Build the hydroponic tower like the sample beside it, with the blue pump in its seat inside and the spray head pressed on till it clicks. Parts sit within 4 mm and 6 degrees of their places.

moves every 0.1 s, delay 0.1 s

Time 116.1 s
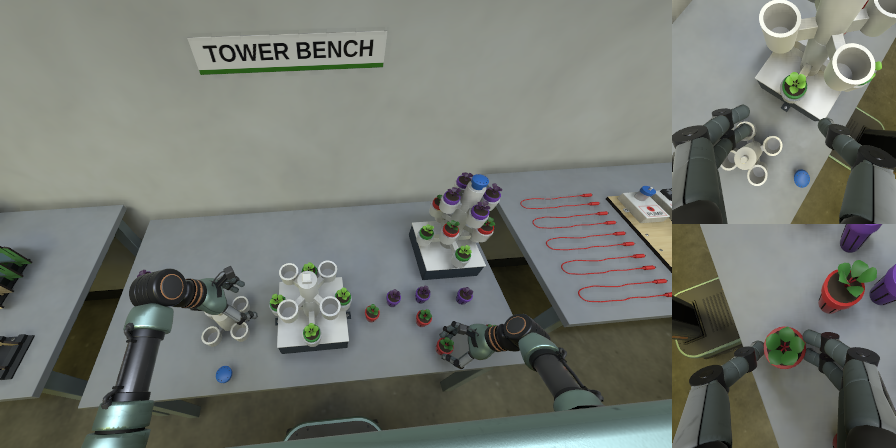C552 R579723315452587513525500597041t500471646i512528647m488529647e593625246 L439679332541587528557500418075t500547645i512455647m488454647e420632236 E495552

R500498499t500511497i500494498m500493499
R500492499t500507498i500495498m500495499
R499483500
R498471502i500495499
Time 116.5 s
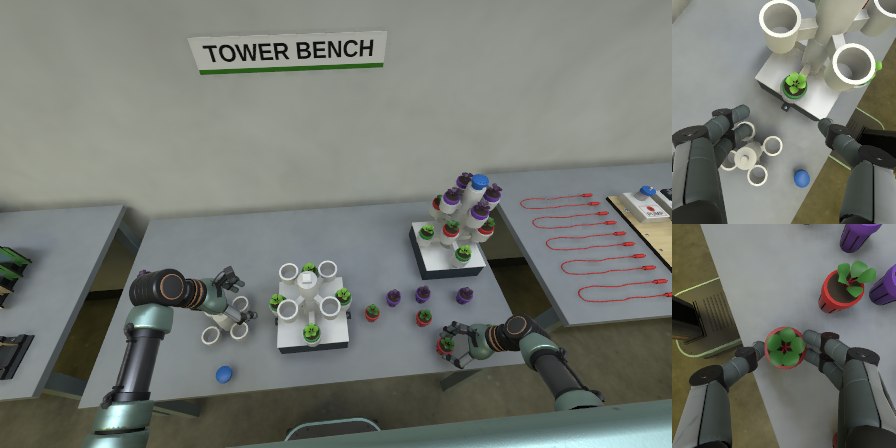C552 R579722315452587513525500597040t500472645i512528647m488529647e593625245 L439679332541587528557500418075t500547645i512455647m488454647e420632236 E495552

R495461505500499501500
R486453512500497502500
R477450520500494502500t500507498i500494499m500494499
R468453527500492503500t500508498i500493499
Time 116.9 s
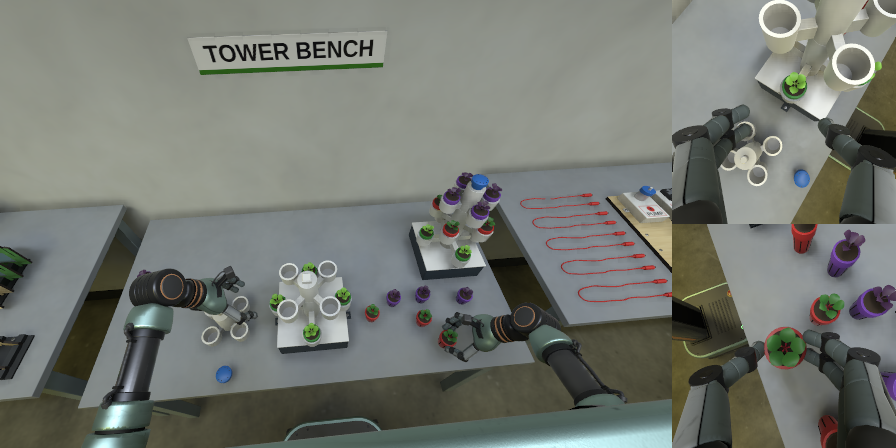C552 R576708318451586512523500597040t500472645i512528646m488529647e599621241 L439678332541587528557500418075t500547645i512455647m488454647e419632236 E495552

R461459531500490504500
R455464533500489504500
R452468533500487504500
R450471532500486504500
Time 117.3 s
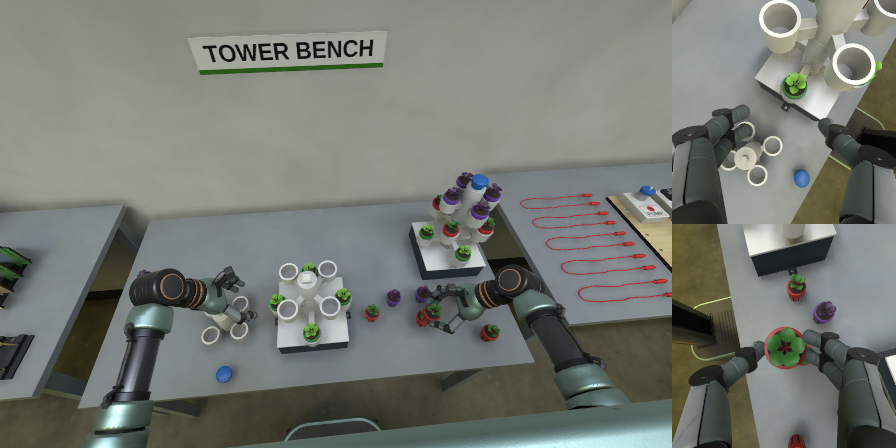C552 R561691330446584505510501599039t500472645i512528647m488529647e594624249 L439679332541587528557500418075t500547645i512455647m488454647e420632236 E495552

R448472531500484503500
R448473528501483502500
R447473527501482502500
R446473525501480501500
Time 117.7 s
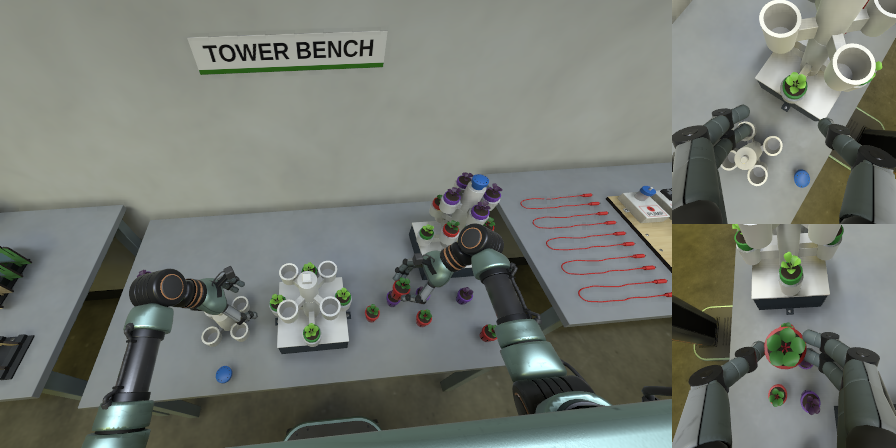C552 R540680343443582493488500599039t500472645i512528647m488528647e576628267 L439679332541587528557500418075t500547645i512455647m488454647e420632235 E495552

R446473523501478500500
R443473520502475499500
R442474517502474498500
R443477512503473496500
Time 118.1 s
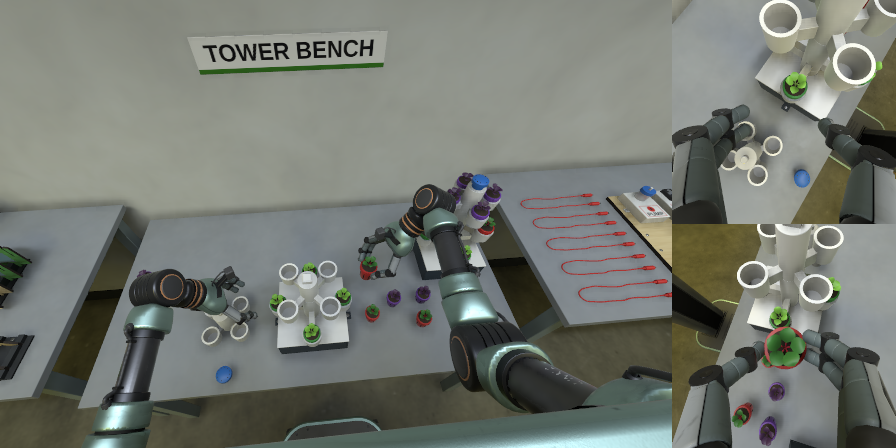C552 R521670352446581479463499593039t500472645i512528647m488528647e555623287 L439679331541587528557500418075t500547645i512455647m488454647e420632235 E495552

R449483507503474495500
R459493501503479495500
R472503498503485496500
R486507497502492498500
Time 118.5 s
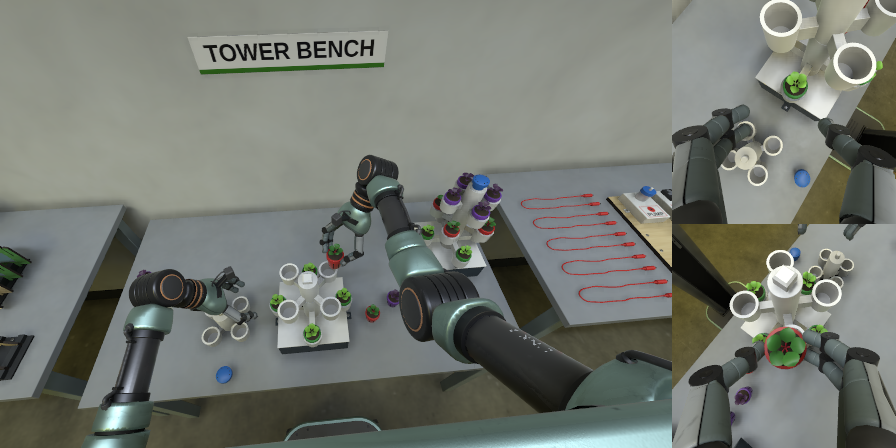C552 R499663356461585463431500572039t500472645i512528647m488528647e536609300 L440679331541587528557500418075t500547645i512455647m488454647e420632235 E495552

R496505498
R502503498
hold
R501500499501500500500
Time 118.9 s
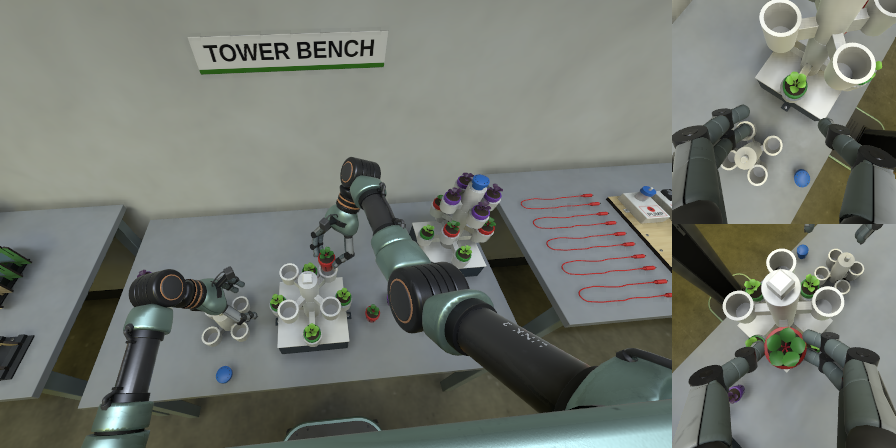C552 R493665355468586461424500565039t500472645i512528647m488528647e533606301 L440679331541587528557500418075t500547645i512455647m488454647e420632235 E495552

hold
hold
R501503499
R501509499
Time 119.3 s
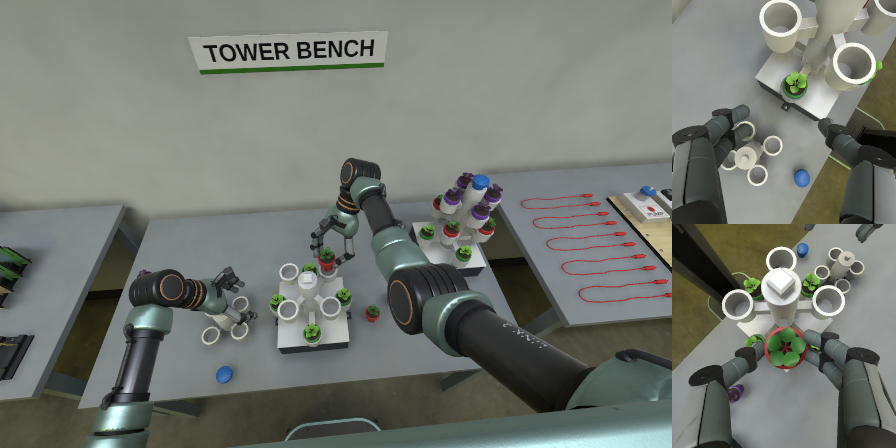C552 R493666355468587462424500565039t500472645i512528647m488528647e533607301 L440679331541587528557500418075t500547645i512455647m488454647e420632235 E495552

R502514499
R501516498
R501514498
R501511499
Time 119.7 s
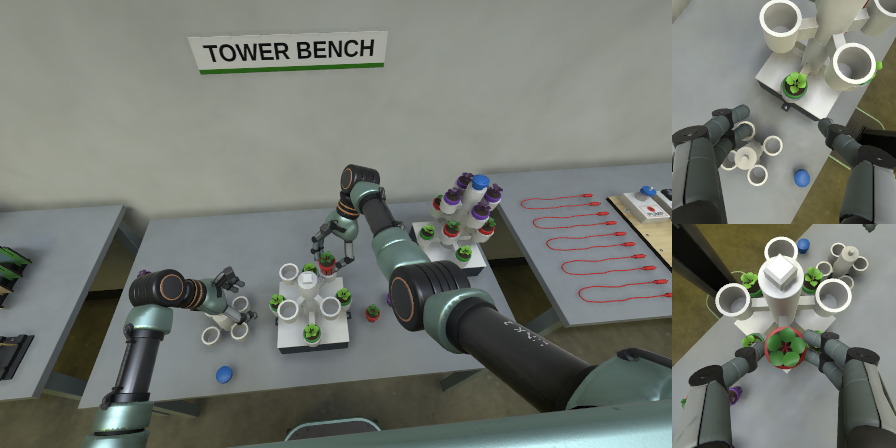C552 R493671355468587462424500565039t500472645i512528647m488528647e533606302 L440679331541587528557500418075t500547645i512455647m488454647e420632235 E495552

R501507499
R501503499
hold
R501499499
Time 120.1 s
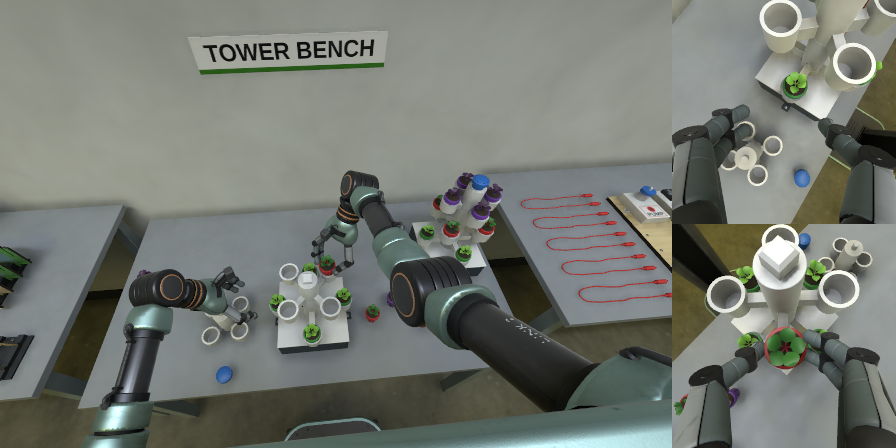C552 R493675355468587462424500565039t500472645i512528647m488528647e534605303 L440679331541587528557500418075t500547645i512455647m488454647e420632235 E495552

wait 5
R502498498
hold
R501499498
hold
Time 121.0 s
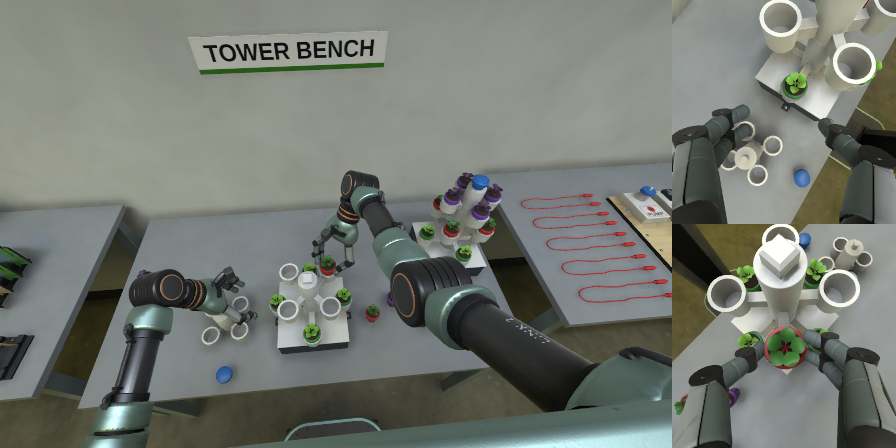C552 R494675355468587462424500565039t500472645i512528647m488528647e534605303 L440679331541587528557500418075t500547645i512455647m488454647e420632235 E495552

hold
R501498499t500504499i500496499m500497499
R501496499t500499500i500499500m500499500
R501491498t500498500i500502500m500502500
R502485499500501500500t500497500i500503500m500503500
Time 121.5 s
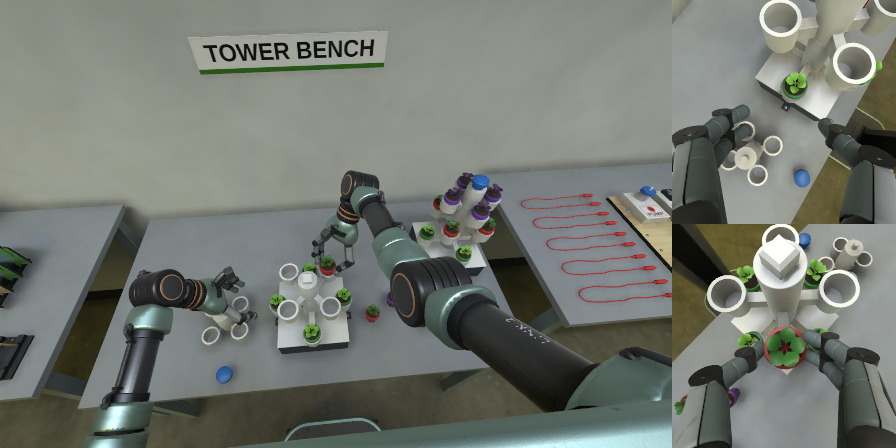C552 R494674355468587462424500565040t500471645i512528647m488529647e534605303 L440679331541587528557500418075t500547645i512455647m488454647e420632235 E495552

R507476503499503501500t500497500i500505500m500505500
R514471508499507501500t500492500i500508500m500508500
R528480511499513501500t500485500i500514500m500514500
R539494511498517501500
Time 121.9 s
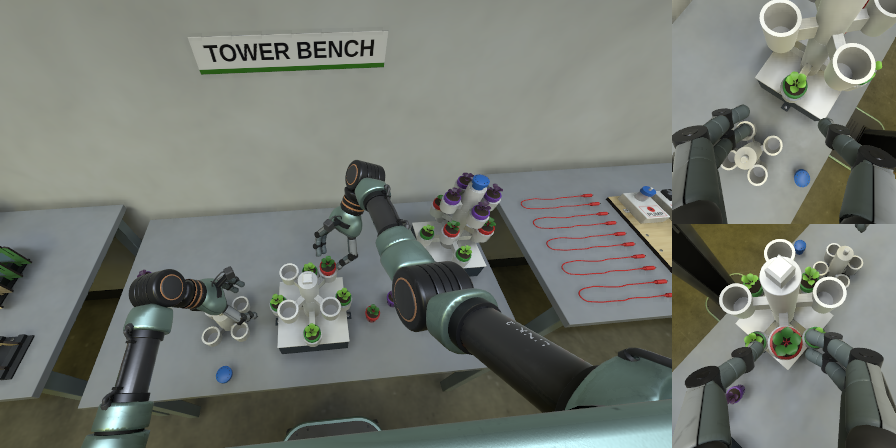C552 R496666357465586463427500568049t500467645i512533647m488533647e535607302 L440679331541587528557500418075t500547645i512455647m488454647e420632235 E495552

R547506507498519501500
R551513502499521501500
R553518496499521500500
R553520492499520500500
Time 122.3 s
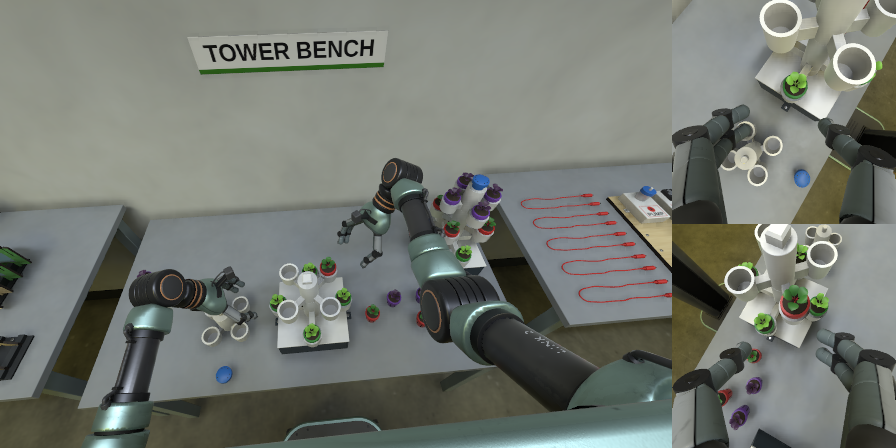C552 R513667361456585472447501585073t500455645i512544647m488544647e548614298 L439679331541587528557500418075t500547645i512455647m488454647e420632235 E495552

R552520489500519499500
R553521486500519499500
R553521484500519499500
R554521483500519499500
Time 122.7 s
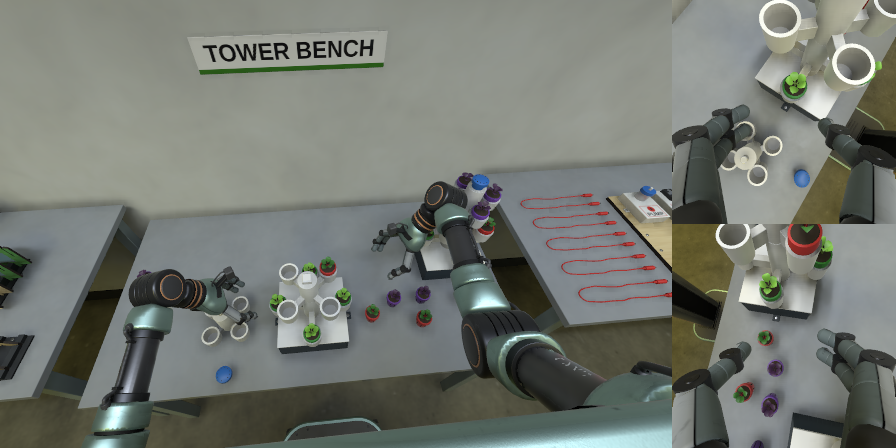C552 R535676357451586485473502596074t500454645i512544647m488545647e565622287 L439679331541587528557500418075t500547645i512455647m488454647e420632235 E495552

R553520481500518498500
R552519480500517498500
R551518479500517498500
R551517478500517497500
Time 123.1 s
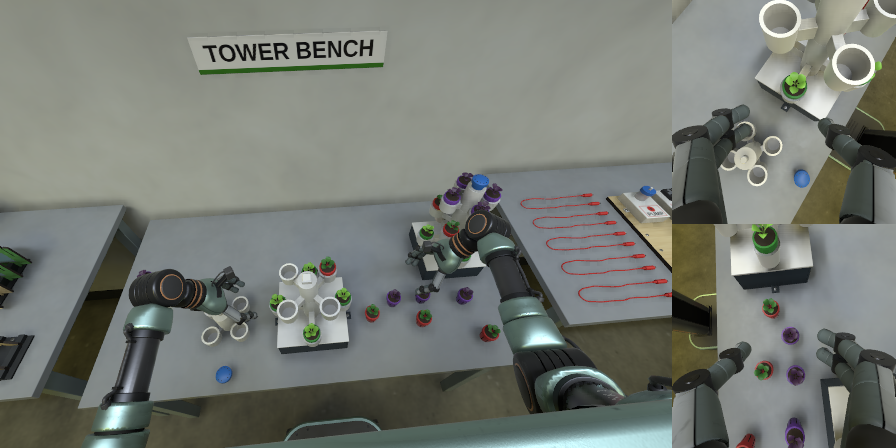C552 R556684350450587498499502600074t500454645i512545647m488545647e582625272 L439678331541587528557500418075t500547645i512455647m488454647e419632235 E495552

R552517477500517497500
R551516476500516497500
R551515475500516497500
R551514475500517496500
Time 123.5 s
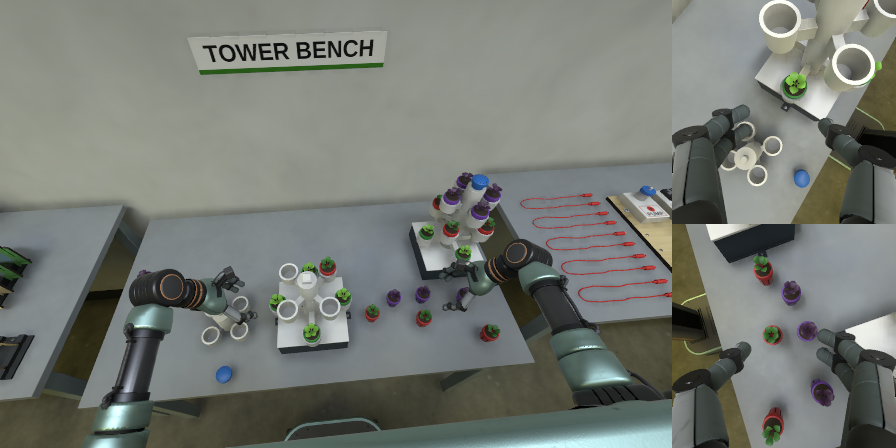C552 R578692342454589509523502597074t500454645i512545647m488545647e598621259 L439678332541587528557500418075t500547645i512455647m488454647e420632235 E495552

R550513475499518495500
R550513475498518495500
R547514476498518495500
R544516478498517495500
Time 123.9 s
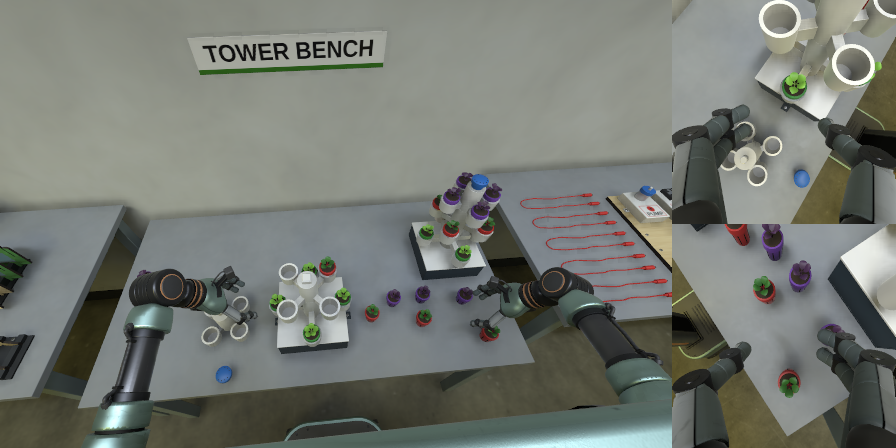C552 R599698332463591518547501588074t500454645i512545647m488545647e609614249 L439678332541587528557500418075t500547645i512455647m488454647e419632236 E495552

R533518484498514496500
R522520490499510497500
R509516496499505498500
R502510498
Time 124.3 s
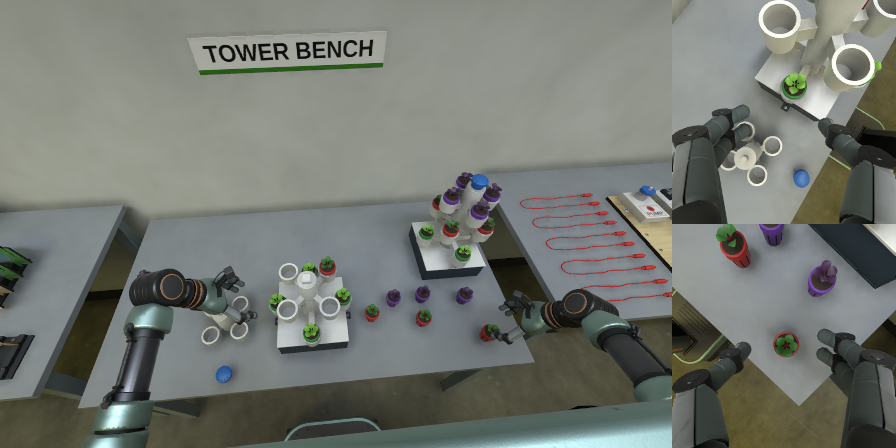C552 R613704326472593522563501578074t500454645i512545647m488545647e612611246 L439678332541587528557500418075t500547645i512455647m488454647e419632236 E495552

hold
hold
hold
R500499499
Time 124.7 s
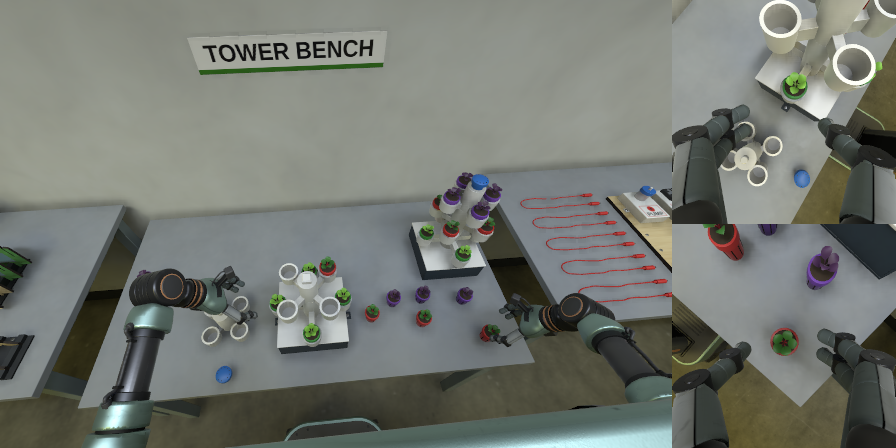C552 R615708325473594522565500576074t500454645i512545647m488545647e610613246 L439679332541587528557500418075t500547645i512455647m488454647e420632236 E495552

R500500499t500504500i500496500m500496500
R499506500t500505500i500495500m500495500
R499514500t500505500m500495500
R499522499t500505500i500495500m500495500
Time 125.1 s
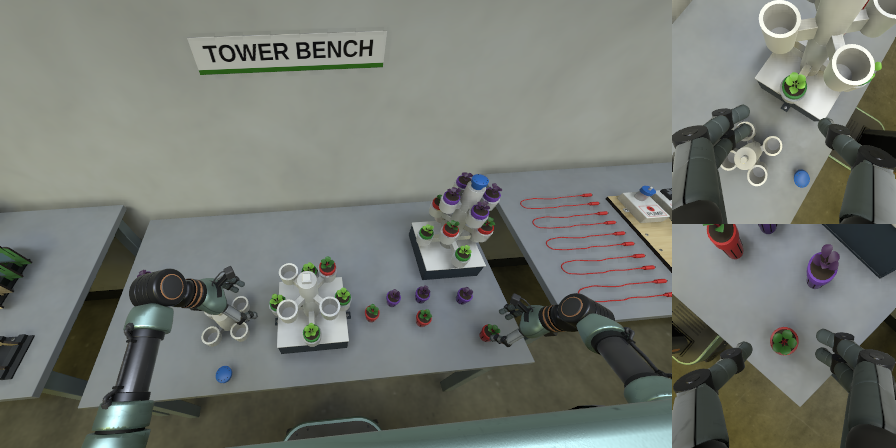C552 R615709325474594522564500576069t500457645i512542647m488542647e609613247 L439678332541587528557500418075t500547645i512455647m488454647e419632236 E495552

R499527499501501499500t500505500i500495500m500495500
R499526499t500505500i500495500m500495500
R499520499t500505500i500495500m500495500
R500512499t500505500i500495500m500495500
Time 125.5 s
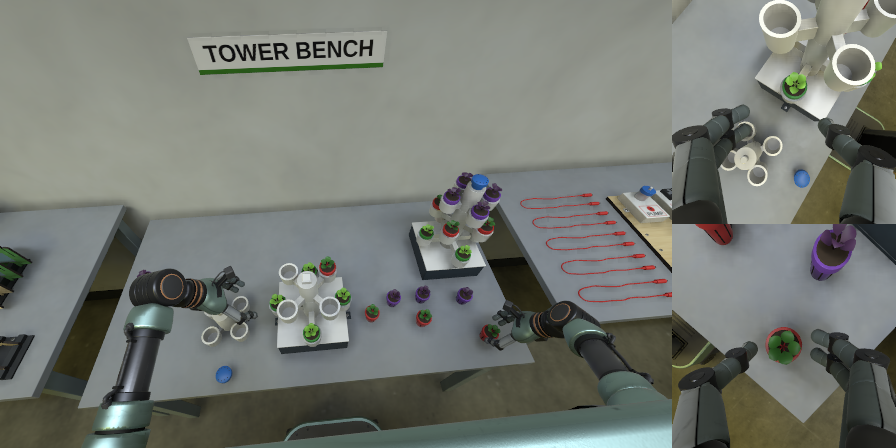C552 R615719325474594523565500576059t500462645i512538647m488538647e603618253 L439679332541587528557500418075t500547645i512455647m488454647e419632236 E495552

R500505499t500505500i500495500m500495500
Rt500505500i500495500m500495500
Rt500505500i500495500m500495500
R499499499t500505500i500495500m500495500
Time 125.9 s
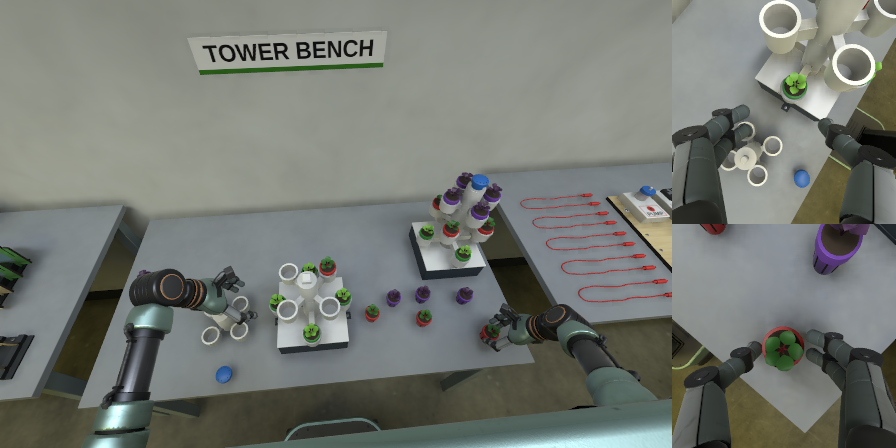C552 R615723325474594523565499576047t500468645i512532647m488532647e601619256 L439678332541587528557500418075t500547645i512455647m488454647e420632236 E495552

Rt500505500i500495500m500495500
Rt500499500i500499500m500499500
Rt500503499i500497499m500498499
Rt500507498i500495499m500495499
Rt500511497i500493498m500494498
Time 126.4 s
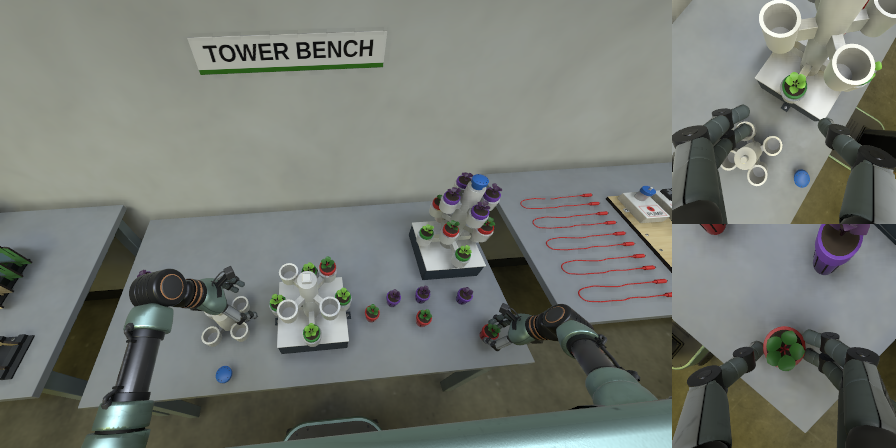C552 R615723325474594523565499576042t500470646i512529647m488528647e601619256 L439679332541587528557500418075t500547645i512455647m488454647e420632236 E495552

R499499500t500510498
Ri500493498m500493499
hold
R499499499
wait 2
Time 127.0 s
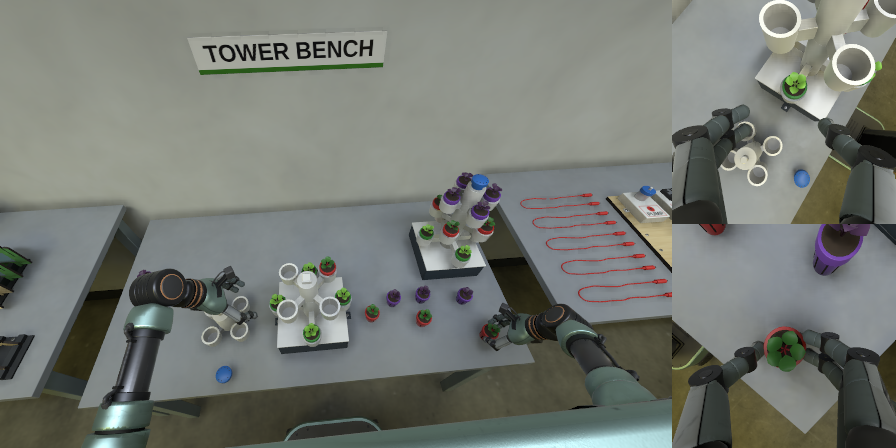C552 R614723325474594523565499576040t500472645i512528646m488528647e601619256 L439678332541587528557500418075t500547645i512455647m488454647e420632236 E495552

R500494499
R502487499
R507477500
R513470501
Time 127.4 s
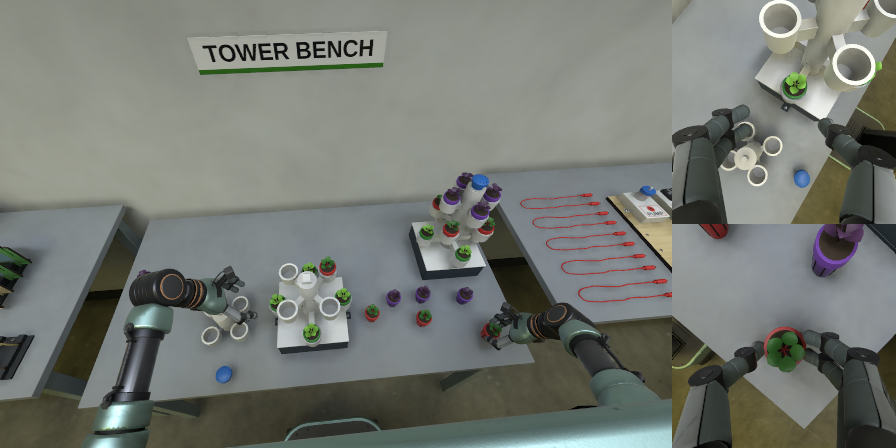C552 R615720325474594523565499576040t500472645i512528646m488528647e602619254 L439679332541587528557500418075t500547645i512455647m488454647e420632235 E495552

R520463501
R524460501
R525460501
R523463501
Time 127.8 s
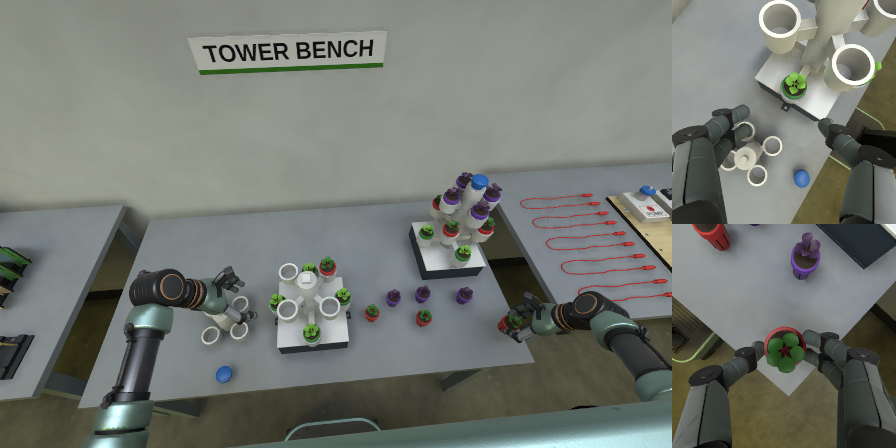C552 R623706326475594523565499576039t500472645i512528646m488528647e612611249 L439678332541587528557500418075t500547645i512455647m488454647e419632236 E495552

R519469501
R514477501
R508487500
R504492500
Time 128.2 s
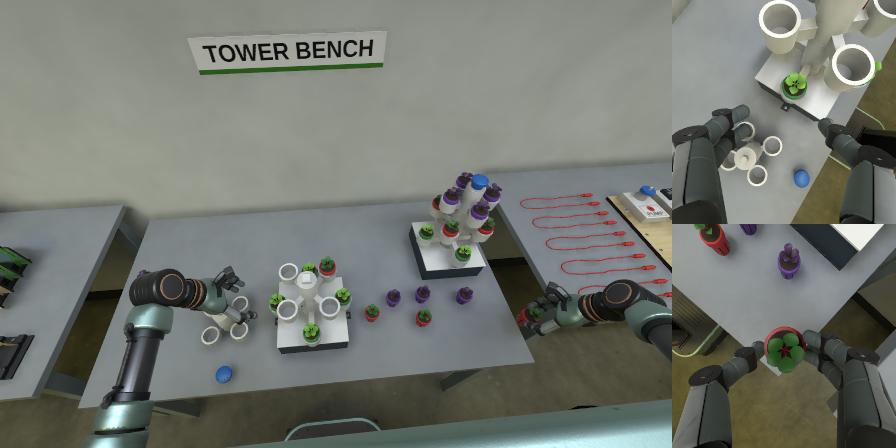C552 R631695327474594523565499576039t500472645i512528646m488528647e620602248 L439678332541587528557500418075t500547645i512455647m488454647e419632236 E495552

hold
R500498499
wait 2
B500500501
B501505508
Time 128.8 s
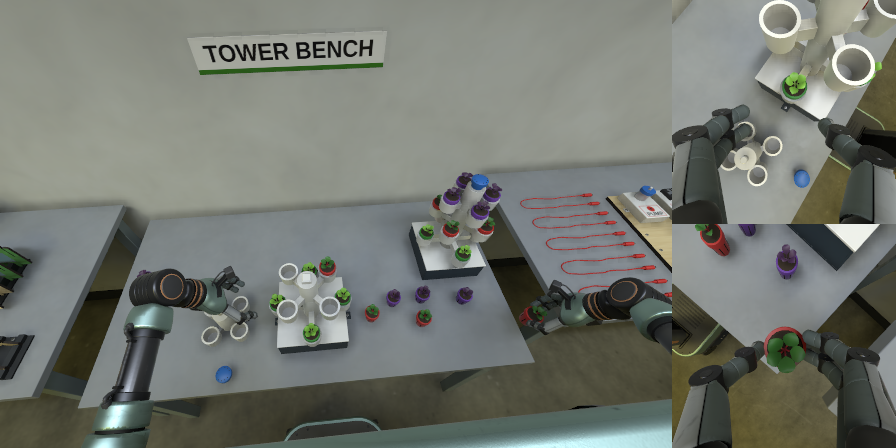C552 R632694327474594523565499576039t500472645i512528646m488528647e621601248 L439678332541587528557500418075t500547645i512455647m488454647e419632236 E495552

B503514520
B506525536
B508534550
B509542563
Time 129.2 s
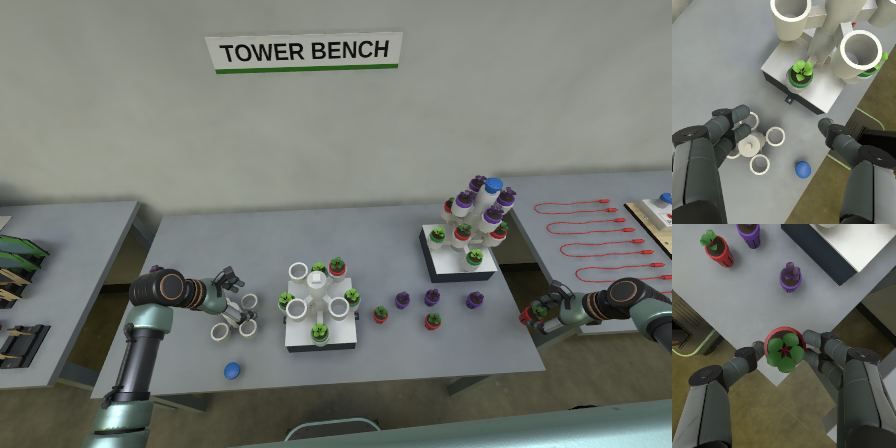C552 R630694327474594523565500576039t500472645i512528646m488528647e618601249 L438678332540587529557501418075t500547645i512455647m488454647e417632236 E495552

L495501500 B510547569
B510551576
B510552577
R500498497500500500500 B509550574
